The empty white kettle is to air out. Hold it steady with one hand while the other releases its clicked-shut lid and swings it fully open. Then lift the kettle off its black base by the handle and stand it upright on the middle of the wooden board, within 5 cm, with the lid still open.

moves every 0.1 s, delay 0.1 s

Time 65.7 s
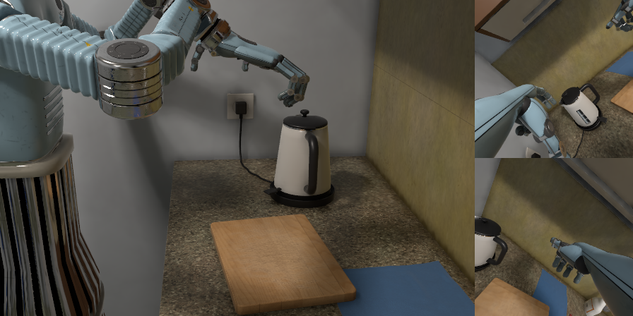C521 R518570511500600500600500509000t566633567i524624613m505630621r486621614l467606597e464542435 L489569597500600500400500491108t516477626i526345627m506345627r491437571l479439563e402566633

R500520500e501528502 L499520500e500519502
R499521500e501529502 L499521500e500519502
R499522500e501531503 L500522500e500519502
R500499501e500499500 L500499501
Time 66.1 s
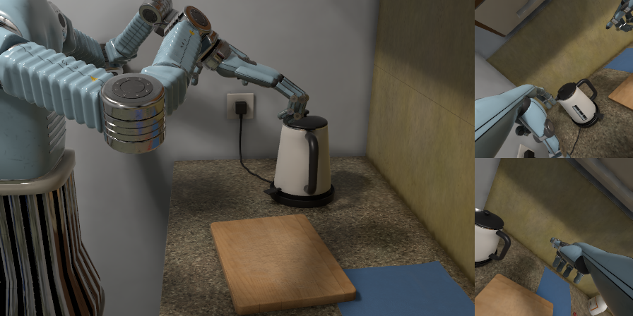C521 R517579511500600500600500509000t566633567i524624613m505630621r486621614l467606597e465555435 L489578597500600500400500491108t516477626i526345627m506345627r491437571l479439563e402574634

hold
hold
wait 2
L499501501
R499503501e500512503 L499504501e499502502
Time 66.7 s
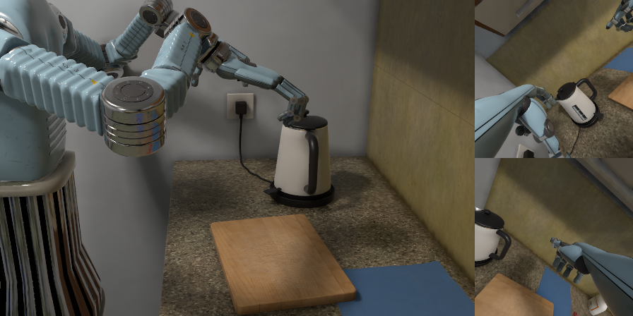C521 R518579511500600500600500509000t566633567i524624613m505630621r486621614l467606597e465554435 L489577597500600500400500491108t516477626i526345627m506345627r491437571l479439563e402574634

R499511501e499531507 L499512501e498506503
R499519502e498544510 L499520502e497511504
R500523503e498547511 L500523503e497514504
R500522505e498545512 L499524505e497515504
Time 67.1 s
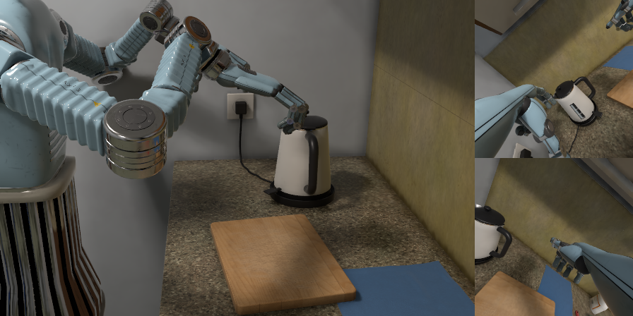C521 R518584510500600501600500509000t566633567i524624613m505630621r486621614l467606597e464566438 L489582596500600501400500491108t516477626i526345627m506345627r491437571l479439563e401577635

R499517507e500541513 L498519507e499513505
R498509509e500532514 L498511509e500506504
R499499510e500497498 L499501509
R500508508
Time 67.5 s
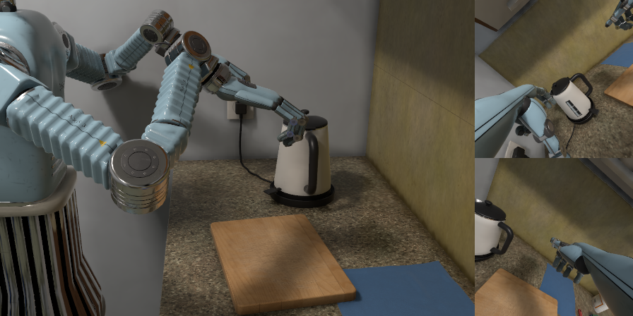C521 R518588509500600501600500509000t566633567i524624613m505630621r486621614l467606597e464581444 L489588595500600500400500491108t516477626i526345627m506345627r491437571l479439563e401581636

hold
L498504509
hold
L498501508
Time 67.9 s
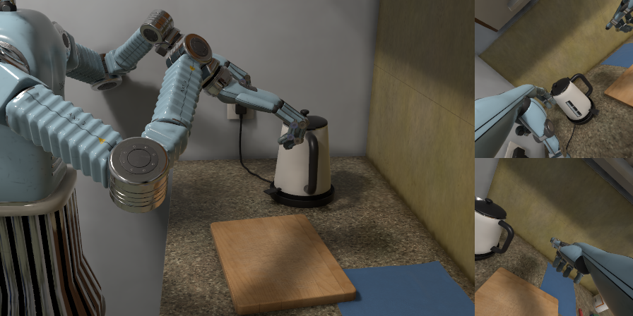C521 R518590509500600501600500509000t566633567i524624613m505630621r486621614l467606597e464579442 L489588595500600501400500491108t516477626i526345627m506345627r491437571l479439563e401581636

Le504507496
Le505511494
hold
L499502507e506515492
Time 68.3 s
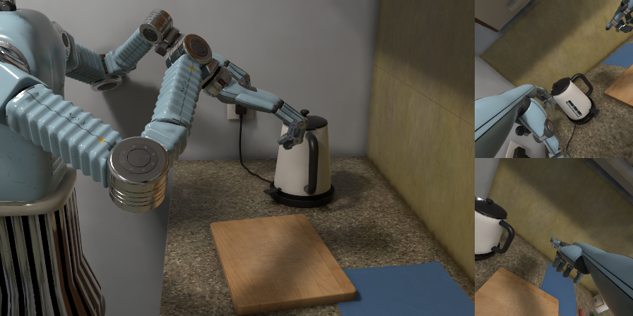C521 R518591509500600501600500509000t566633567i524624613m505630621r486621614l467606597e464579442 L489588595500600501400500491108t516477626i526345627m506345627r491437571l479439563e401581636

L499502508e500500500
hold
R499499502 L500500502500500500500t500492501i500511500m500511500
L500500501t500490502i500512500m500512500
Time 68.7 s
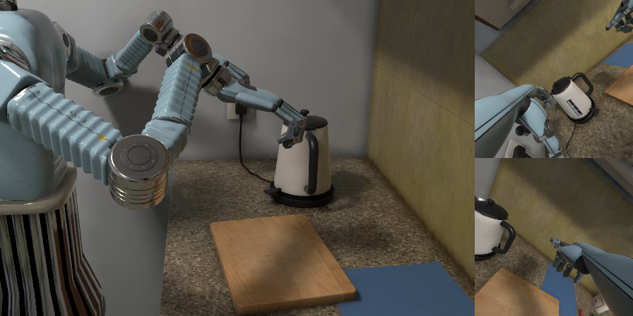C521 R518590510500600500600500509000t566633567i524624613m505630621r486621614l467606597e464579442 L489588596500600500400500491108t516477626i526345627m506345627r491437571l479439563e402584634

Lt500489500i500512500m500512500
Lt500489500i500512500m500512500
R501501502 Lt500489500i500512500m500512500
Lt500493500i500512500m500512500
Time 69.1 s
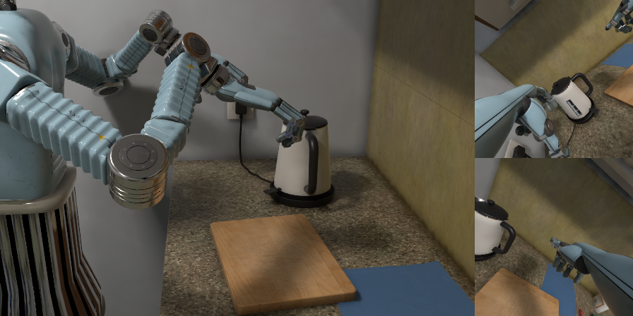C521 R517590511500600500600500509000t566633567i524624613m505630621r486621614l467606597e464579442 L488588596500600500400500491087t516464627i526361627m506361627r491437571l479439563e402584634

Li500512500m500512500
Lt500496499i500512500m500512500
Lt500491500i500505500m500505500
L501501503t500488500i500505500m500505500
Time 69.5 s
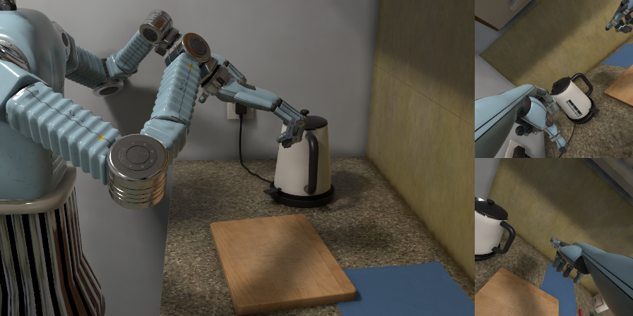C521 R517590510500600500600500509000t566633567i524624613m505630621r486621614l467606597e464579441 L488588596500600500400500491063t516457628i526378627m506377627r491437571l479439563e402584634

Lt500488500
Lt500492500i500501500m501500500
Lt500498500i500504500m500503500r500500499l501500499
Lt500499500i500501500m500501500r499500500l501500500
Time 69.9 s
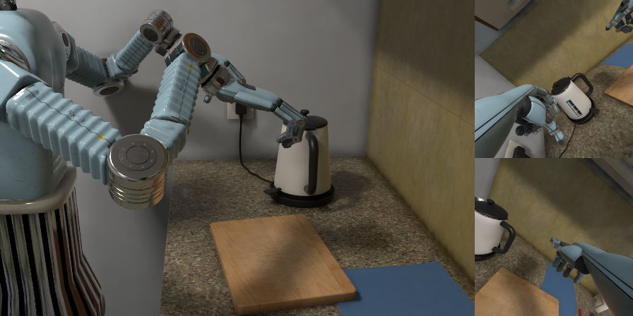C521 R517590510500600500600500509000t566633567i524624613m505630621r486621614l467606597e463579441 L489588596500600500400500491046t516444628i526382627m507381627r491437571l479439563e402584634

Lt500496499r500500501
hold
Lt500498500i500501500m500502500r500499500e503511494
Lt500499500i500499500m500501500e508523485
L500500500e512527480
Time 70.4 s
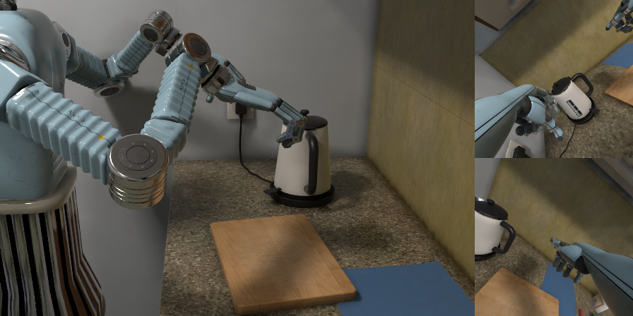C521 R518590511500600500600500509000t566633567i524624613m505630621r486621614l467606597e463579441 L489588596500600500400500491040t516439627i526383627m507383627r491437572l479439563e403586633

Li500499500m500499500e514526478
L500499499500500500500e515525477
R500500500 Le511518482
L500500500
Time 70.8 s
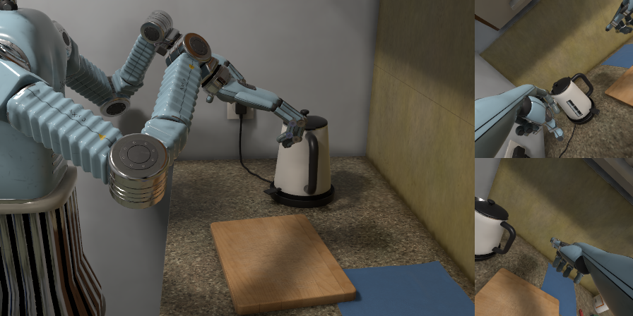C521 R518590511500600500600500509000t566633567i524624613m505630621r486621614l467606597e464579442 L489588596500600499400500491040t516439627i526383627m507383627r491437571l479439563e409597624

hold
hold
hold
R505503503506500500500 L505499500
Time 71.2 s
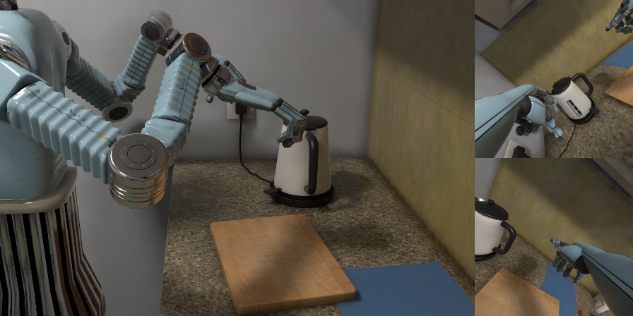C521 R518590511500600500600500509000t566633567i524624613m505630621r486621614l467606597e463579442 L489588596500600499400500491040t516439627i526383627m507383627r491437571l479439563e410599622

R510506506512500501500 L510498500e504493505
R514510508515500501500 L515497499499500500500e505488509
R516511509517500501500 L518496499e509489506
R516511510518501501500 L521496500498500499500
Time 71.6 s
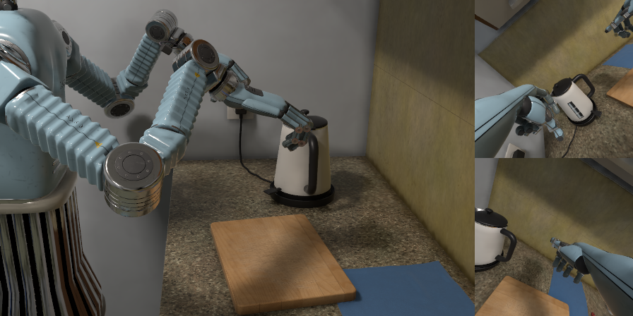C521 R521593514498599515600500509000t566633567i524624613m505630621r486621614l467606597e461583441 L493588596500600499400500491040t516439627i526383627m507383627r491437571l479439563e412596624

R517511510518501500500 L523495499498500499500
R517512510518501500500 L524495499
R516512510519501501500 L525495499498500499500
R516512510519501501500 L525495499
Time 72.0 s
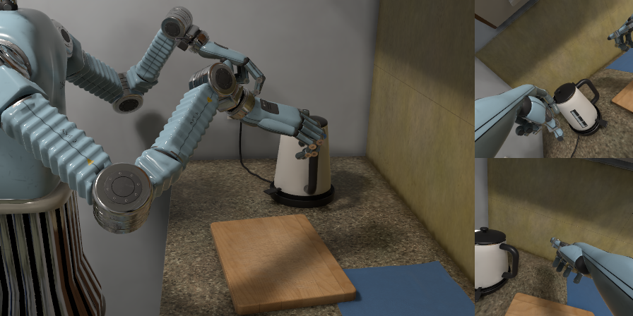C521 R529598520497591540600500509000t566633567i524624613m505630621r486621614l467606597e456592441 L503586596500600496400500491040t516439627i526383627m507383627r491437571l479439563e419592623

R516513511519501500500 L524495500498500499500
R516513511518501500500 L525495500
R517513511518501501500 L525495499499500500500
R517513511519501501500 L525495499498500500500
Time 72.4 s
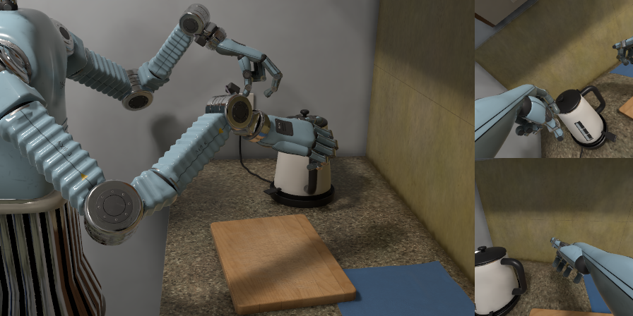C521 R536602526495576564600500508000t566633567i524624613m505630621r486621614l467606597e451600445 L515584596500600493400500491040t516439627i526383627m507383627r491437571l479439563e427589620

R516514511519501501500 L525495499
R516513511518501501500 L524495499499499499500
R516513512518501500500 L524495500498499499500
R516514512518501500500 L525496499498500499500
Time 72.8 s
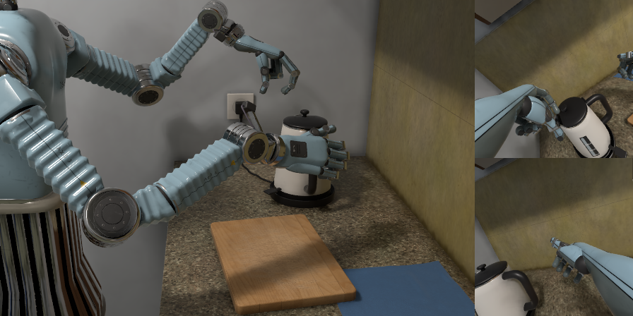C521 R544607532494555583600500508000t566633567i524624613m505630621r486621614l467606597e448604450 L526581596500600491400499491040t516439627i526383627m507383627r491437571l479439563e435585617

R516514513518500501500 L525495499
R516514513518500501500 L523495499499500499500
R518514511518502501500 L521496500498500499500
R519514510518502502500 L518496500
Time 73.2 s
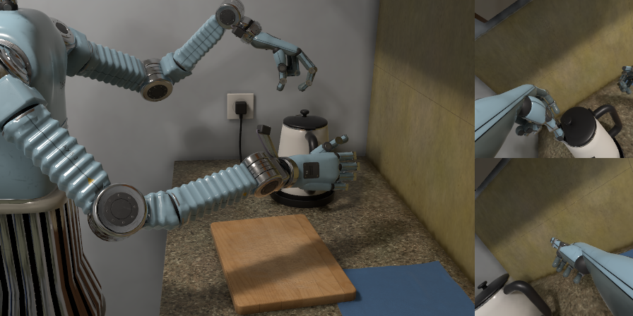C521 R551612538493530595600499508000t566633567i524624613m505630621r486621614l467606597e450604456 L537580595500599489400499491040t516439627i526383627m507383627r491437571l479439563e442580613

R518513511517502502500 L515496500
R512512512514501501500 L511498500
R508509511511501500500 L507498500499500499500
R504505506506501500500 L503498499
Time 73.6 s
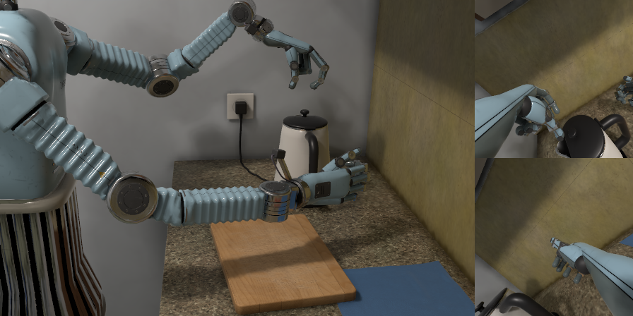C521 R558617543494505600600500506000t566633567i524624613m505630621r486621614l467606597e452604475 L544578595500599487400499491040t516439627i526383627m507383627r491437571l479439563e447577610

hold
hold
R500499500
R499499502
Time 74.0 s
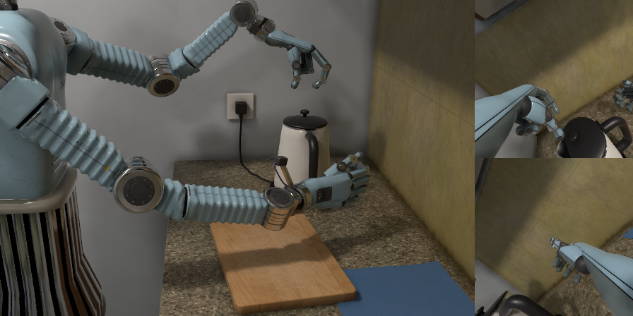C521 R559618545495500600600500505000t566633567i524624613m505630621r486621614l467606597e454602480 L545578595501599486400500491040t516439627i526383627m507383627r491437571l479439563e447577610

R495500514
R490500526
R486500534
R485500537e493504513
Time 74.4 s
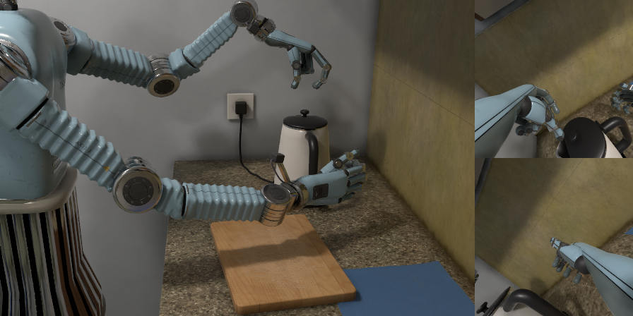C521 R557618551495500600600500505000t566633567i524624613m505630621r486621614l467606597e452603483 L545578595501599486400500491040t516439627i526383627m507383627r491437571l479439563e447577610

R487500533e496501509
R490499526e498500509 L500501499
R493499520e499499508 L500509498
R495499516i499481494m501479493r501480493l502485494e500498506 L500518496
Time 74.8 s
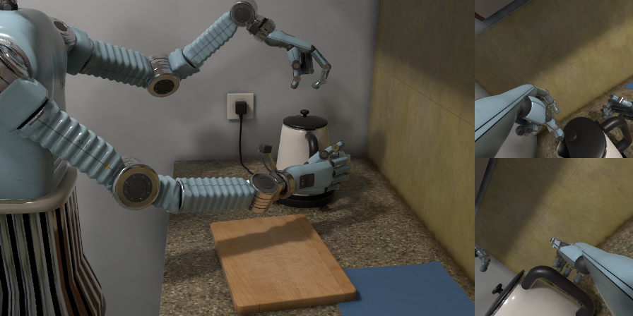C521 R551618565495500600600500505000t566633567i524624613m505630621r486621614l467606597e450604488 L545578595501599486400500491040t516439627i526383627m507383627r491437571l479439563e447577610

R495500514e500498505 L500523495
R495500512i500483492m500481492r501481492l501486493 L500523495500499500500
R497500507i500485490m500484489r501484490l501488491 L500518496
R499500502i500486489m500485488r501486489l501489490 L500514497
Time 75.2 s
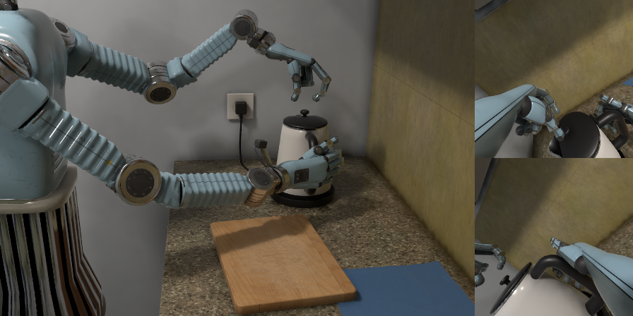C521 R549618572495500600600500505000t566633567i524604606m506608613r487601607l469590591e450603491 L545587593501599486400500491040t516439627i526383627m507383627r491437571l479439563e445582609

Ri500488489m500487488r500488488l501490490 L500512498
Ri500490488m500489487r500490487l500492489 L499512498t500495499i500505500m500505500
Ri500490488m500489486r500490487l500500501 L499511498
Ri500490487m500489486r500490486 L500510498t500495499i500505500m500505500
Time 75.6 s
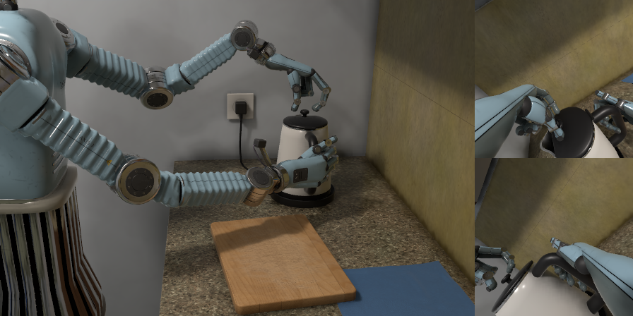C521 R549618572495500600600500505000t566633567i524587590m505590596r487583591l470576578e450603492 L545594592501599486400500491038t516438627i526384627m507384627r491437571l479439563e443586608

Ri500491487m500489486r500491486 L500506499t500495502i500505500m500505500
Ri500501500m500497497r500498497l500500499 Lt500495500i500505500m500505500
Ri500501500m500500501r500500501l500499499 Lt500494499i500505500m500505500
Ri500500499m500501500r500501500l500499499 Lt499500500i500505500m500505500
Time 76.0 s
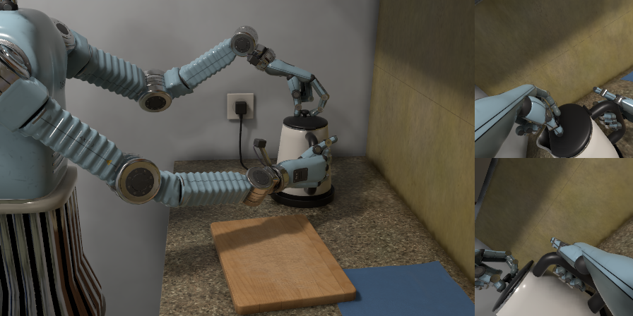C521 R549618572495499600600500505000t566634567i523577580m505577581r488572576l469579581e449603492 L545597592501599486400500491023t517430628i526391627m507391627r491437571l479439563e442587608

Ri500500499m500500499r500500499l500499499 Li500505500m500505500
Ri500500499 Li500501500m501500500
Ri500500498m500500499r500500499l500499498 Lt500494499i499503499m500502499r500500499l501500498
Lt501487496i499506498m500506497r500501496l501500496
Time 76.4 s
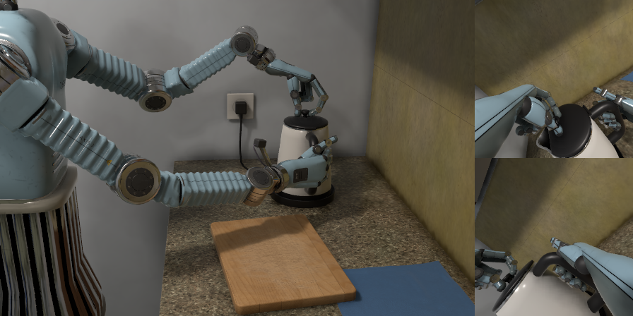C521 R549618572495500600600500505000t566634567i523578582m505578582r488573577l469577580e450603491 L546596592501599486400500491018t516430628i526395628m507395628r491437571l479439563e442587608

Ri500499498m500499498r500499498l500499499 Lt501483495i498510498m499510497
Ri500499498m500499498l500499499 Lr500500496l501500496
Rm500499498r500499498 Lt501486495i498510498m499510498r499500496l501500497
Ri500499498m500499498 Lt502488492m500509497r499500496l501500497
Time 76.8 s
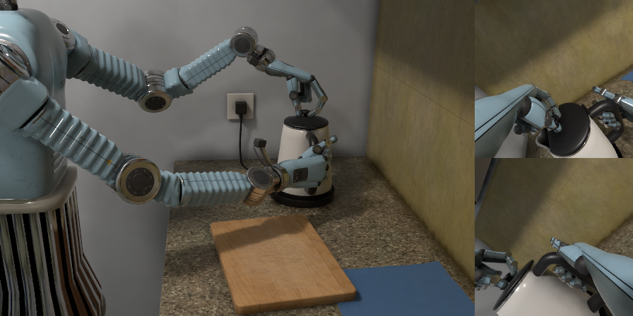C521 R549618572495500600600500505000t566634567i523577581m505577581r488572575l469576578e450603491 L545597592501599486400500491010t516424627i525397627m506397627r491438567l480439559e442587608

Rm500499498r500499498l500499499 Lr499500496l500500497
Ri500499498m500499498 L500496499502500499500r500500496l500500497
Rm500499498 L500493498504500500500
Ri500499498m500499498r500500498l500499499 L500491497506500500500r500499497l500499497
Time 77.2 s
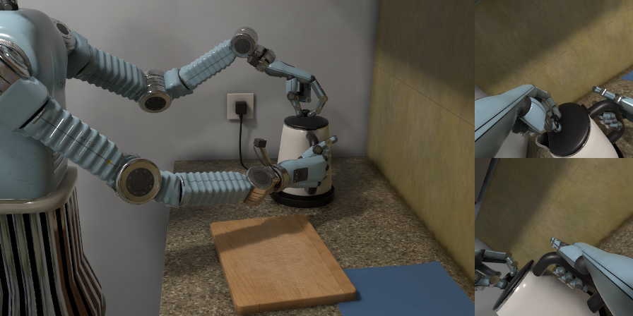C521 R549618572495500600600500505000t566634567i523576580m506576579r488571574l469575577e449603492 L545597592502599488400500491010t516425625i525398627m507398627r491438562l479439555e442588608

Rm500499498 L499489497507500500500
Ri500499498m500499498r500500498 L499488496507500501500
Ri500499498m500499498 L499487495508500501500t501488495r499498498l501500498
Ri500499498m500499498r500500498 L499487494509500501500
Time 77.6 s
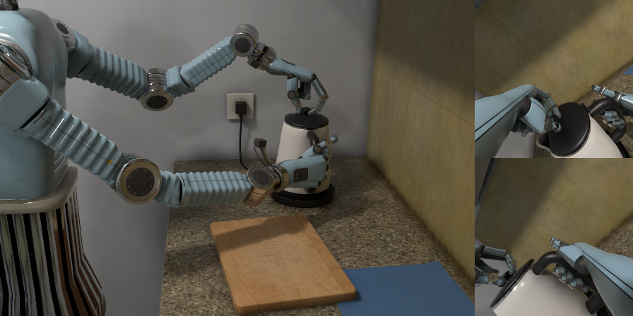C521 R549618573495499600600500505000t566634567i523575578m506575578r488571572l470575577e449603492 L546595591501600497400500490010t517425625i525398627m507398627r491438559l478438552e444586607

Ri500499498m500499498 L500485492511500501500
Rt499500500i500499498m500499498r500500498 L499488489514500502500t501485494i499511497m500510497r499499499
Ri500499498m500499498r500500498l500499499 L500489486515500502500
Ri500499498m500500498 L500488484515500502500
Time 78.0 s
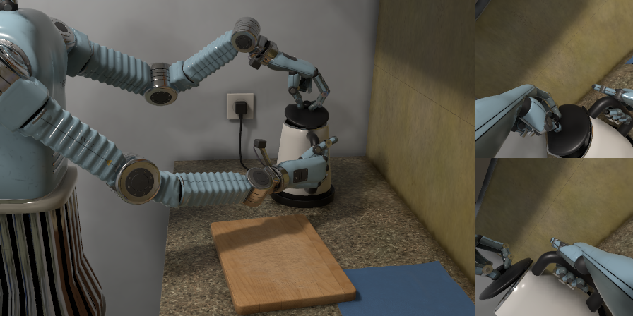C521 R549618572495500600600500505000t566634567i523573576m506573576r488571570l470575576e449603491 L546591589499599516400501490009t517425625i525398627m507399626r490436558l478438551e448582605

Rt501500501i500499498m500500498r500500498 L500488482515501501500
Ri500499498m500500498 L500489480515501501500
Ri500499498m500500498r500500498l500499499 L499490478515501502500
Ri500500498m500500498 L500491477515501502500
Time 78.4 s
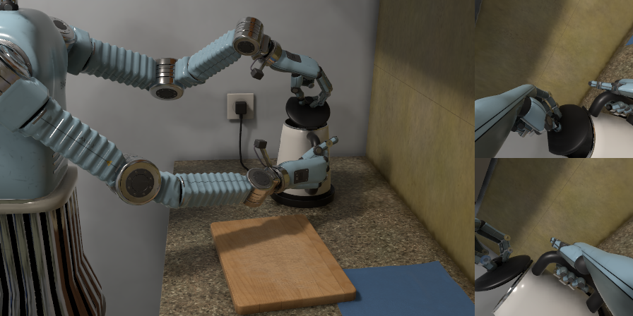C521 R549618571495500600600500505000t567633568i523572574m506573574r488571568l469574576e449603491 L546587584497591542401501490009t517424625i526398627m507399627r490436557l478438551e453577600

Ri500500498m500500498r500500498 L500493476515501501500
Ri500500498m500500498 L500495475515501501500
Ri500500498m500500498 L500497475514502501500
Rm500500498r500500498 L500498476511502501500
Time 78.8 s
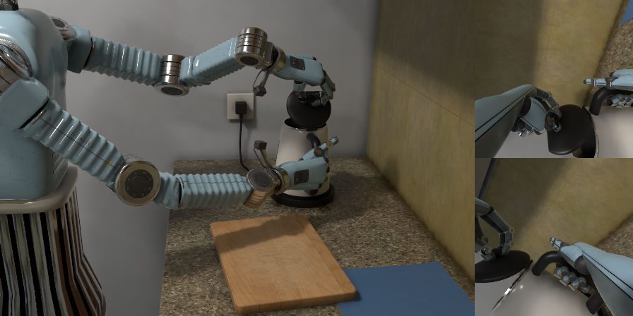C521 R549618571496499600600500504000t567633568i523571572m506572572r488571566l470573575e449603491 L546584578494575566401501489009t517424625i526398628m507399627r490436557l478438551e459573592

Ri501500498m500500498 L500500478509502501500
Rm500500498 L500502481507502501500
Ri500500498m500500498r499500498 L500502483504502501500
Ri500500498m500500498 L499502487
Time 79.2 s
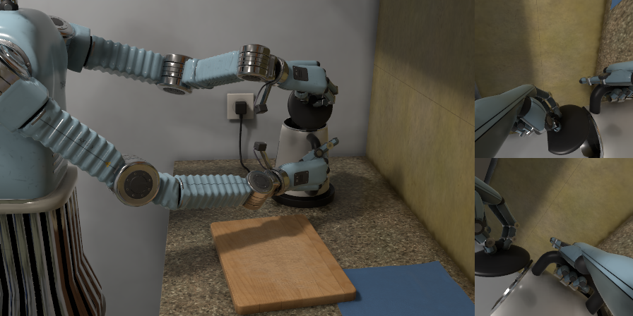C521 R549619570496498600600500504000t567634567i524571570m506571570r488571565l470573575e449604491 L547583572493558581401502490009t517424625i526399628m507399627r490436557l478438551e462571585

Rm500500498 L499502490
Ri500500498m500500498r500500498 L499502491
Rm500500498
Ri500500498m500500498 L499502491496501500500
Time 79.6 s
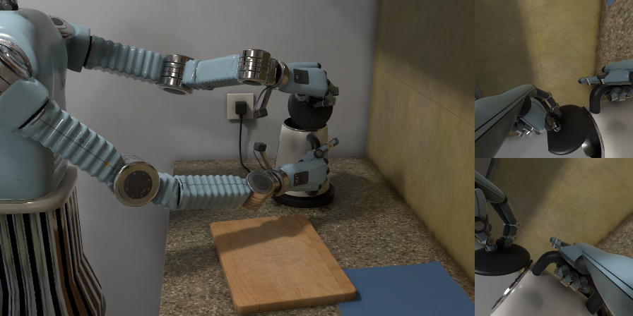C521 R549619570496498600600500504000t567634567i524571569m506571568r487571564l470573575e449604491 L547583571493555583401502490008t517424625i526399628m507399627r490436557l478438551e462571584

Rm500500498 L499502491499501500500
Ri500500498m500500498 L499503491502502500500
Rm500500498 L499503492504502501500
Rm500500498 L499503492506501501500
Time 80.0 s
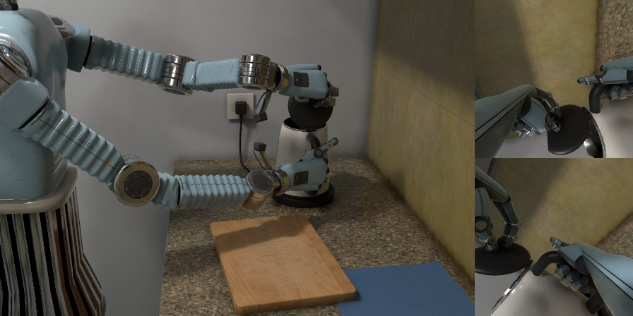C521 R549618570496498600600499504000t567633567i524571568m506570566r487570564l470573575e449604491 L547583571493549587400502491008t517423625i526399628m507398627r490436557l478438551e462571583

Ri500500498m500500498 L499503493507501501500
Rm500500498 L499503494508501501500
Rm500500498r500500498 L499502495507501501500
R499499504499499501500m500500498 L499502496505501500500
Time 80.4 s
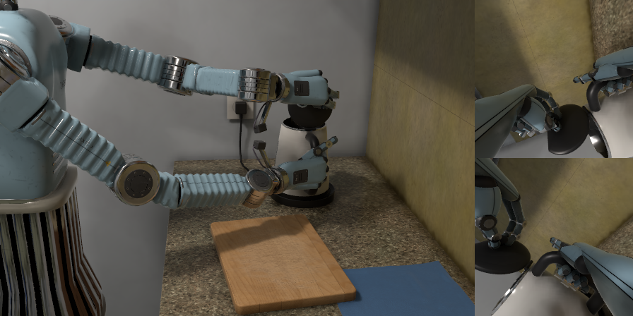C521 R549618571495499600600499505000t567633568i524571568m506570564r487570564l470573575e449603491 L547583570492536593400502491008t517423625i526399628m507399627r490436557l478438551e463571580

Ri500500498m500500498 L499501497502501500500
Rm500500498 L499500498
hold
Rm500500498l500499499
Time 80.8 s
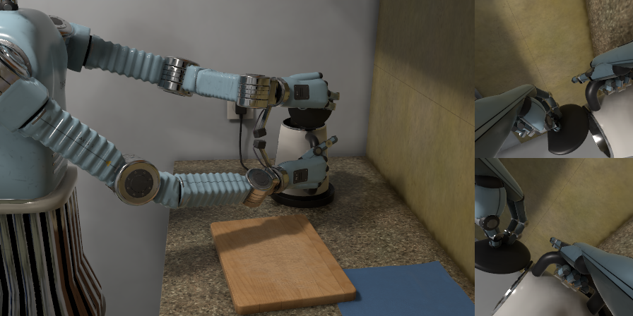C521 R549618572495500600600499505000t567633568i524570567m506570562r487570563l470573575e449603491 L547583570493531595400503492008t517423625i527399628m507398627r490436557l478438551e463571579

Ri500500498 L499499500500500500500
hold
Rm500500498r500500498
hold
Lt501487495i497510497r500499500l500499500
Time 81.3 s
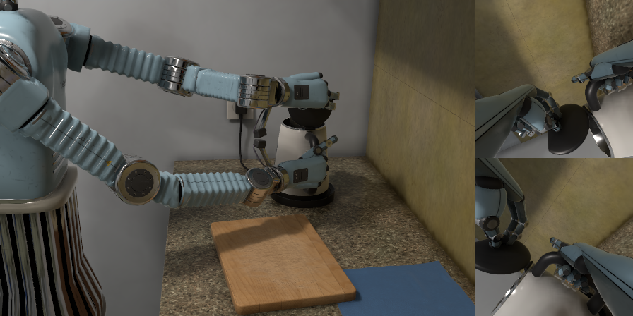C521 R549618572495500600600499505000t567633568i524570567m506569561r487569563l470572574e449603491 L547583570492531595400503491008t517423625i527399627m507398627r490436557l478438551e463571580

R499499502501499501500i500500498m500500498 Lt500493499i498503499m499504498r500500502l501500502
R500499502502499500500 Lt499512505i500488501m500487501r500501504l502503504
R500499502503499500500l500500499 Lt500527504i500479501m500474500r500500508l501501507
R499499502504500500500r500500498 L500500498t500530501i500477500r500500511l501501509
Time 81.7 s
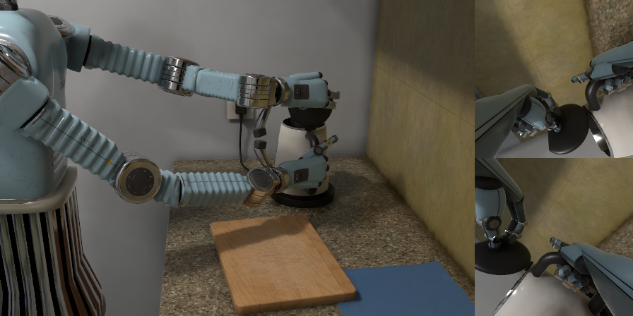C521 R549618572495498600600499505000t567633568i523569566m506569561r487569562l470572574e450603492 L547583570493531595400503491021t516428628i526391629m507391628r490437561l479439554e463571580

R500498501504500500500i500500498m500500498 L500496493499500501500i499480498m500482498r501500509
R500498501504499500500e505495501 L500487486t500509498m500492499r500501505
R500498501504499500500l500500499e505494501 L497478485497500500500t500503498i500495499r500500502l501500502
R500498500504500500500i501500498m500500498r500500498e504494503 L494471491495500500500i500499500
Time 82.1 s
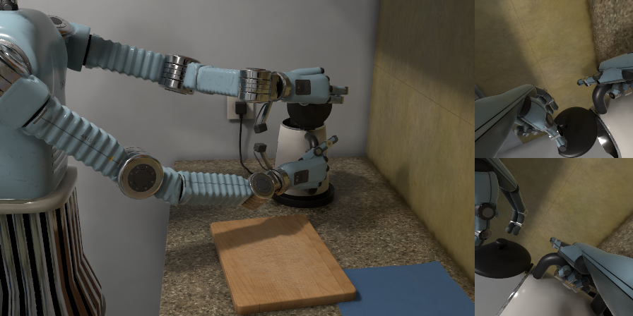C521 R549617572494493600600498506000t567633568i523568566m506568560r487568561l470572573e451601494 L547579565493532594400502491070t516455628i525368627m507368627r491437571l479440562e464569577

R499497501504500500500e504494504 L488464503493500500500
R499497501505500499500i500500498l500500499e505493505 L483460514490500499500
R499497501505500499500i500500498m500501498 L479463519487500499500
R500497501504500500500r500500499 L478469521484500499500
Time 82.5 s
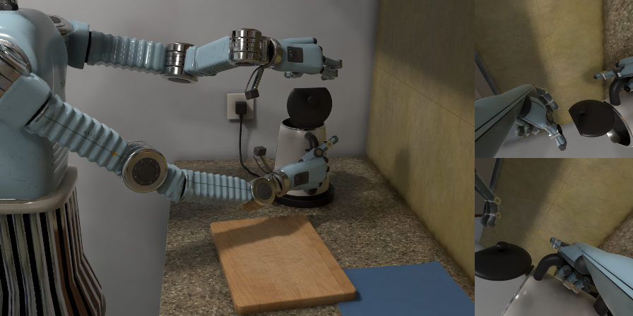C521 R549616572495487599600496505000t566634568i524568565m506568559r487567559l470572572e452598496 L541564568494545589400502492069t516454628i526368627m507368627r491437572l479440563e465563581

R500498500504500500500t499500500i500500498m500501498r500500499l500500499 L478478522483499499500
R499497500504500499500r500500499e514477509 L479486522484499500500
R499494500505500499500t499501499i500501497m500501498r500501499e510482507 L480490521484500500500e491494528
R499490500505500499500t497501499r500501498l500500499e501497502 L480490521483499500500e488484535
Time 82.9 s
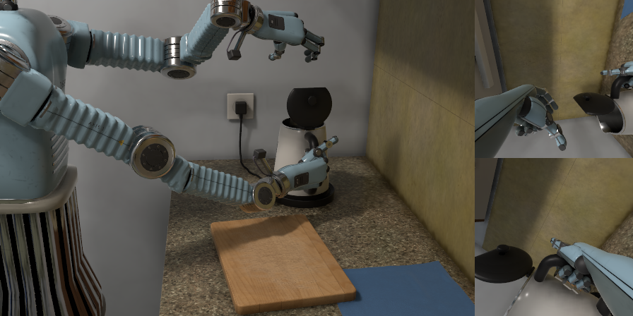C521 R549615572495482598600495505000t565634568i524567564m506567557r487566558l470572571e456592499 L532556576495566575400502492069t516454628i526368627m507368627r491437572l479440563e462562592

R500485500504499499500i500501498m500501498e492513496 L478490522483499500500e486485535
R500480500503499500500i500500498r500500499e487521490 L478490521483500500500e484493531
R501475499t496502499m500501498r500500499l500500499e487522486 L479491521483500500500e483499527
R499471501502500500500t495502498r500501499e491517485 L479491520483499500500e482499525
